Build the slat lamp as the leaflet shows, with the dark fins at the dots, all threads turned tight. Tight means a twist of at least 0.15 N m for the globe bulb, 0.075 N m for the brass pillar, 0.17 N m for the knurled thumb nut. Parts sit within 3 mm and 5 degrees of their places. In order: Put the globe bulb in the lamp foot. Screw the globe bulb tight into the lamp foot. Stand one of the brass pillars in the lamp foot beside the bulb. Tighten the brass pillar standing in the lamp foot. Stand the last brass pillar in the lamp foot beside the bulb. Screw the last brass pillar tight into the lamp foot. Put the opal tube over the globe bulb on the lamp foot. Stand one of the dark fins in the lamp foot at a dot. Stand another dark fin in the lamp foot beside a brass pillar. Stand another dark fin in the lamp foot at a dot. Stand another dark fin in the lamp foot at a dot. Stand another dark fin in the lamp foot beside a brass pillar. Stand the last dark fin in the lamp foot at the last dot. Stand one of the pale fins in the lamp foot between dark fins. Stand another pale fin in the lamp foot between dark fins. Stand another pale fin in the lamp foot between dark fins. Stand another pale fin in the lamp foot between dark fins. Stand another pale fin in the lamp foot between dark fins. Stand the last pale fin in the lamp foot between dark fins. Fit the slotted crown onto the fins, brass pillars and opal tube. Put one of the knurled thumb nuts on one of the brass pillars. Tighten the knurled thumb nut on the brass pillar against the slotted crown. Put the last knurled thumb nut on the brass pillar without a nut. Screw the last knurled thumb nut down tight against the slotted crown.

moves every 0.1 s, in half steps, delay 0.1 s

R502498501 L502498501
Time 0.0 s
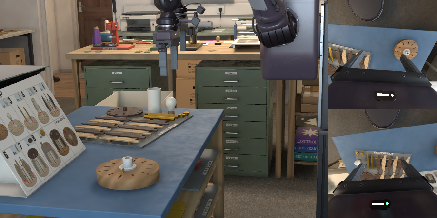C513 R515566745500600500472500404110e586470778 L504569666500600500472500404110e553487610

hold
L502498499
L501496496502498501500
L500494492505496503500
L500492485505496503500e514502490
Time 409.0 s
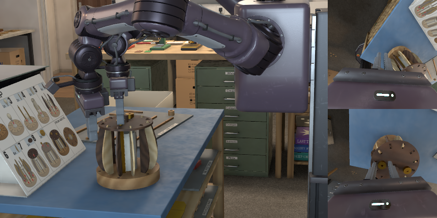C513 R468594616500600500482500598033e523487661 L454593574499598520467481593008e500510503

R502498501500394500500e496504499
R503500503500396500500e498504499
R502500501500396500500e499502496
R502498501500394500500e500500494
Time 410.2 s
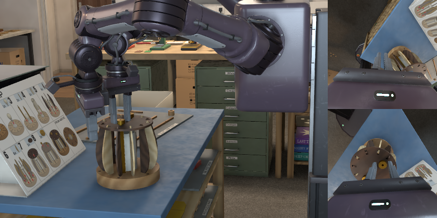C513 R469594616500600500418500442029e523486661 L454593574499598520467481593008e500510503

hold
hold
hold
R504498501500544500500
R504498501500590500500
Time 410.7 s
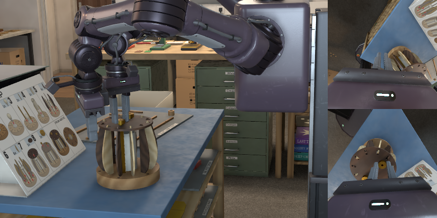C513 R468594616500600500418500442024e523486661 L454593574499598520467481593008e500510503

R504498501498606501500
R504498501498606501500
R502498501500606500500
R502498501500606500500
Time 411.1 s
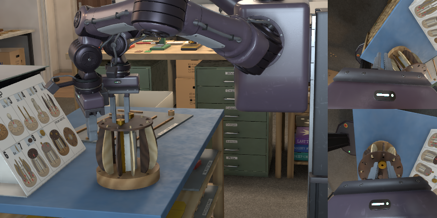C513 R469594616500600500401500513024e519491666 L454593574499598520467481593008e500510502

R502498501498606501500
R502498501498606501500e485526513
R502498501500606500500
R502498501500606500500
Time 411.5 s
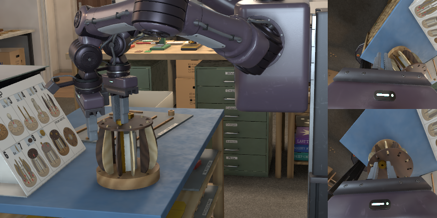C513 R469594616500600500442500581024e516497670 L454593574499598520467481593008e500510502

R502498501500606500500
R501498504500606500500e489524505
R501498504500606500500e496508499
R501498504501606502500e499500496
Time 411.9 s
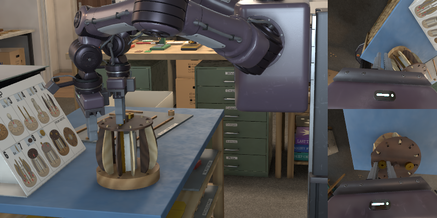C513 R469594616500600500519500598024e513503673 L454593574499598520467481593008e500510502

R501498504501604502500e499502496
R501498504500604500500e500498494
R501498504500606500500
R504498505500606500500e497502497
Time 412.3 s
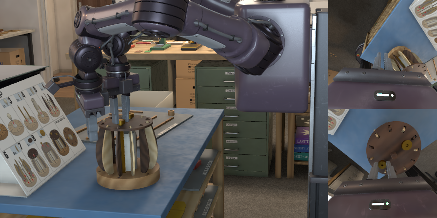C513 R469594616500600500584500554024e513503673 L454593574499598520467481593008e500510503

R504500505500606500500e501498496
R504500505500606500500e500498494
R503500503500606500500e500498494
R503500503500606500500e496504495
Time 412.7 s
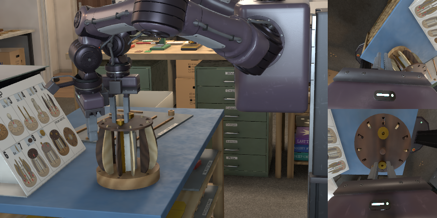C513 R469594616500600499597500475023e513503674 L454593574499598520467481593008e500510503

R503500503500606500500e498502494
R503500503500606500500
R503500503500606500500e491514498
R503500503500598500510e496502495
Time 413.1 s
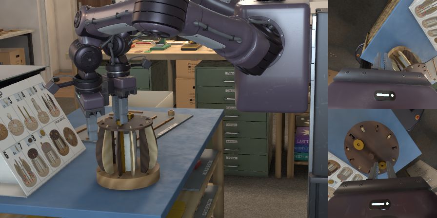C513 R469594616500600500548500412023e513504674 L454593574499598520467481593008e500510503

R503500503500560500500
R503500503500520500500
hold
hold
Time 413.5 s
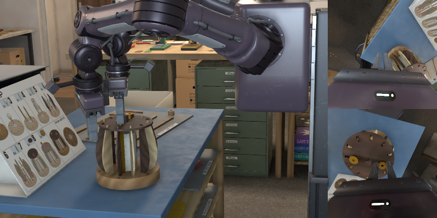C513 R469594616500600500502500400023e513505674 L454593574499598520467481593008e500510503

hold
hold
R504498499500500500500
hold
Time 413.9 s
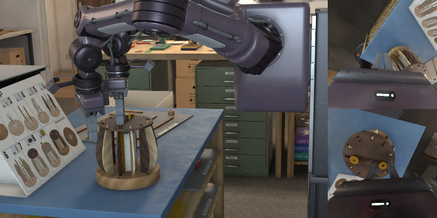C513 R469594616500600500503500400033e513505674 L454593574499598520467481593008e500510502

hold
hold
R502498501500454500500
R502498501500408500500e510476485
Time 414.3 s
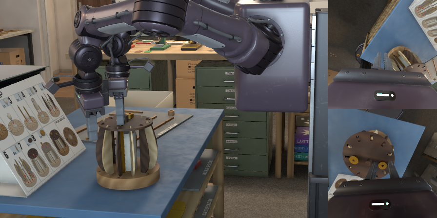C513 R469594616500600500507500400033e513505674 L454593574499598520467481593008e500510502

R503498503500396500500
R504498501500396500500
R502498501500394500500e511474480
R502498501501394502500
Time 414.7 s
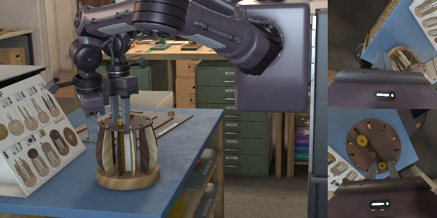C513 R469594616500600500577500436033e515499671 L454593574499598520467481593008e500510502

R502498501501394502500e515474479
R502500501500394500500
R502498501500394500500e514476475
R503498503500394500500
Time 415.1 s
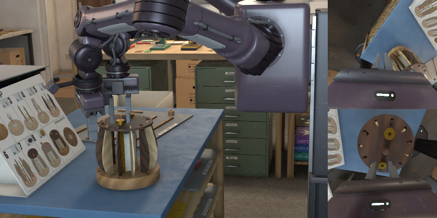C513 R468594616500600500599500512033e518493667 L454593574499598520467481593008e500510502

R505498503500394500500
R502498501500396500500
R502498501500396500500
R502498501498394501500e502498493
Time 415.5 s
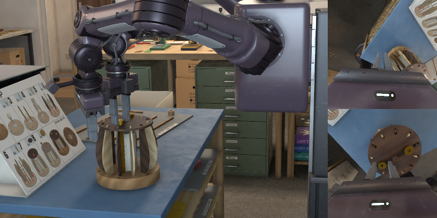C513 R468594616500600500559500581033e522488662 L454593574499598520467481593008e500510503

R502500501498394501500e494506502
R502500501500394500500e494508502
R503498503500396500500e495504497
R504498501500396500500e499502496
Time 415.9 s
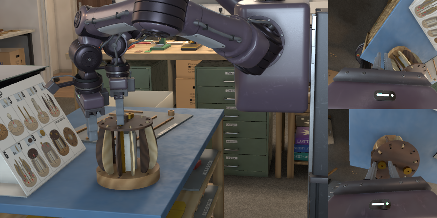C513 R468594616500600500482500598033e522487661 L454593574499598520467481593008e500510503

R504498501501394502500e497502497
R502498501500394500500e497504497
R502498501500394500500e496506499
R502500501500394500500e498504499
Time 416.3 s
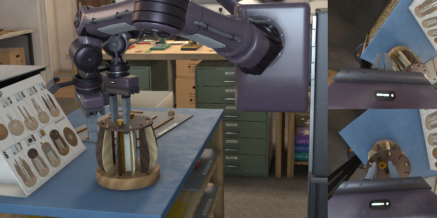C513 R468594616500600500416500554033e523487661 L454593574499598520467481593008e500510502

R502500501500394500500e499502496
R502498501500394500500e497502497
R502498501500394500500e497502497
R502498501500402500484e498504499
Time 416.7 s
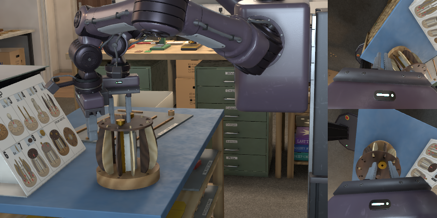C513 R468594616500600500403500476033e523487661 L454593574499598520467481593008e500510503

R503500503500440500500
R503500503500480500500
hold
R504498501
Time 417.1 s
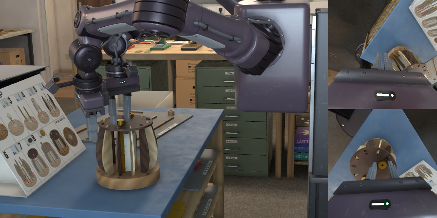C513 R468594616500600500418500442032e523487661 L454593574499598520467481593008e500510503

hold
hold
hold
hold
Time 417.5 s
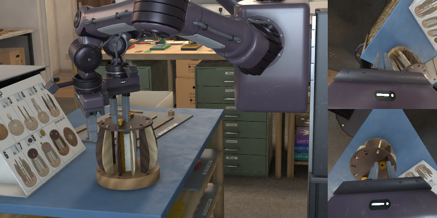C513 R468594616500600500418500442024e523487661 L454593574499598520467481593008e500510503

hold
R504498501500544500500
R504498501500590500500
R504498501498606501500
R504498501498606501500
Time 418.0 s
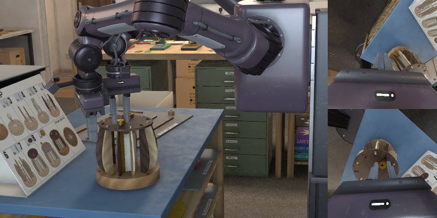C513 R468594616500600501404500472024e521489663 L454593574499598520467481593008e500510502

R504498499498606501500
R502498499500606500500
R502498499500606500500
R502498499498606501500
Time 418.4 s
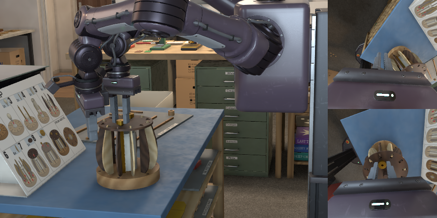C513 R469594616500600500414500551024e517495668 L454593574499598520467481593008e500510502

R502498501498606501500
R502498501498606501500
R501498502500606500500
R501498502500606500500e494512500
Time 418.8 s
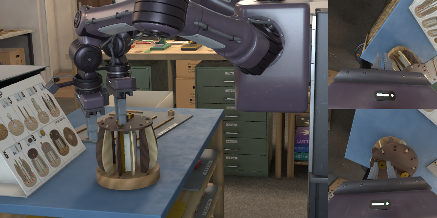C513 R469594616500600500478500598024e514502673 L454593574499598520467481593008e500510502

R501498502501606502500e498502499
R501498504501606502500e499498496
R501498504500606500500e499500496
R501498504500606500500e499502496
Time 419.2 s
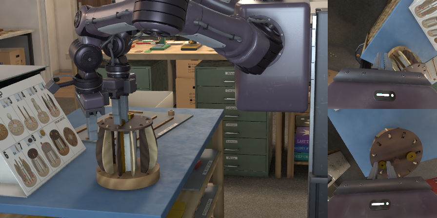C513 R469594616500600500556500583024e513504673 L454593574499598520467481593008e500510502

R501498504500606500500e501498496
R504498505500606500500e499502496
R504498505500606500500e501498496
R504498505500606500500e498500494
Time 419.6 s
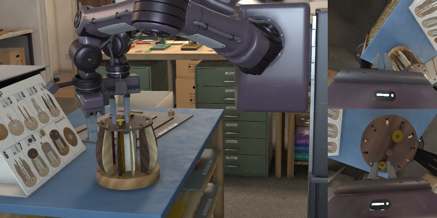C513 R469595616500600499599500516024e513504673 L454593574499598520467481593008e500510503

R504498505502606499500e498502492
R504498505502606499500e498500492
R506498505500606500500e498500494
R506498505500606500500e499502496
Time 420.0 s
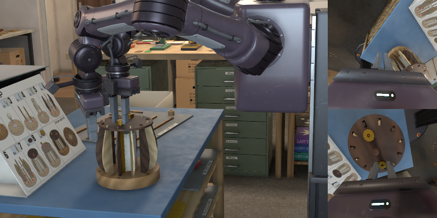C513 R468595616500600500579500439024e513503673 L454593574499598520467481593008e500510503

R506498505500606500500e496506495
R506498505499598498510
R505498503499560498508
R505498503502520499500
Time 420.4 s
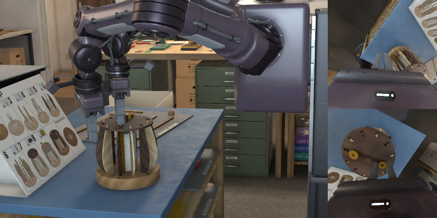C513 R468595616500600499512499401024e513505674 L454593574499598520467481593008e500510502

hold
R504500501500500500500
hold
hold
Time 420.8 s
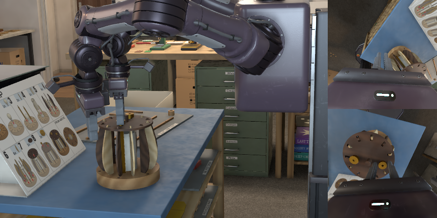C513 R469594616500600500502500400032e512506674 L454593574499598520467481593008e500510502

hold
hold
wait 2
R502498501500454500500
R502498501500410500500e509476487
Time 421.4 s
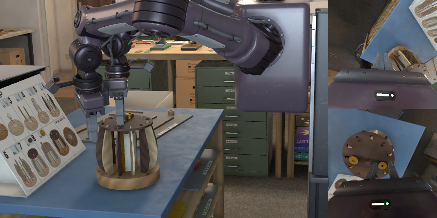C513 R469595616500600500507500400032e512506674 L454593574499598520467481593008e500510502

R504498501500396500500
R504498501500394500500
R502498501500394500500e511474482
R502498501498394501500
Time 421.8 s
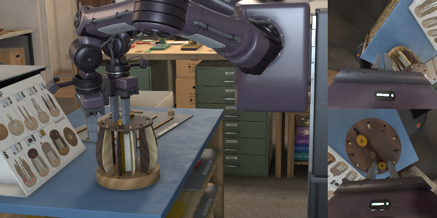C513 R469595616500600500577500436032e514500671 L454593574499598520467481593008e500510502

R502498501498394501500
R503498503501394502500e514474477
R502498501501394502500
R502498501500394500500
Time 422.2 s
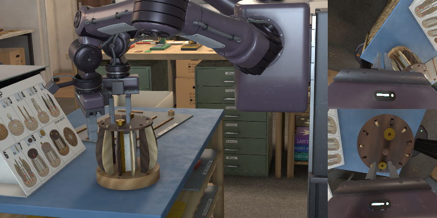C513 R468594616500600500599500512032e518494668 L454593574499598520467481593008e500510502

R504498501500396500500e515476473
R502498501500396500500
R503498503500394500500
R503498503500394500500e505494488
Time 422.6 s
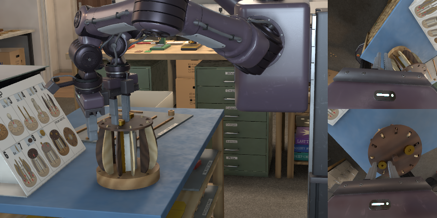C513 R469594616500600500559499581032e521488662 L454593574499598520467481593008e500510502

R502498501498394501500e496504501
R502500501498396501500e494506502
R502500501501394502500e496506499
R502500501501394502500e497504497
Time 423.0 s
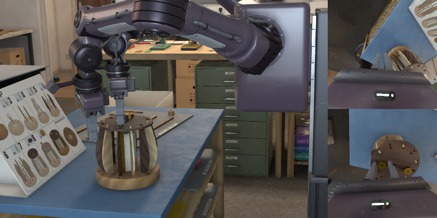C513 R468594616500600500482500598032e522487662 L454593574499598520467481593008e500510503

R504498501500394500500e498502494
R504498501500394500500e498500494
R502498501500394500500e497504497
R503498503500396500500e496506499
